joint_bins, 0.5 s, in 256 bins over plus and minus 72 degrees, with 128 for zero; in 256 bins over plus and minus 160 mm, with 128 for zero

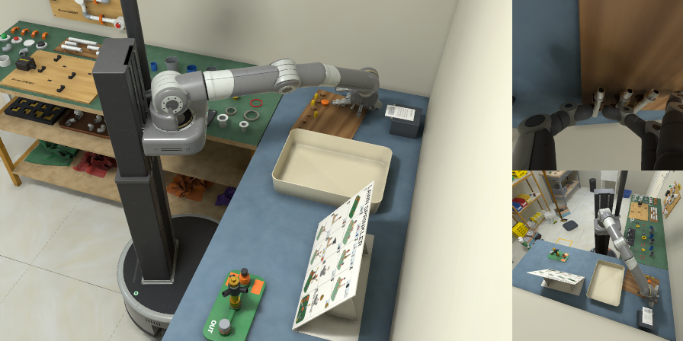R joints -12 85 29 34 -13 53 -161, 808 408 24, 14 53 -84, -92 38 9, 13, tips 0 -20 158, 30 122 160, 0 17 160, -30 125 157. Torso joints 829. Base. Camera 337 -1371 1413, 0 70 -71, 100 -1 0

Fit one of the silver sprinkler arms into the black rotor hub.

128 128 128 128 128 128 128 0 128 131 128 128 128 128 128 124 128 128 128 128 128 128 128 128
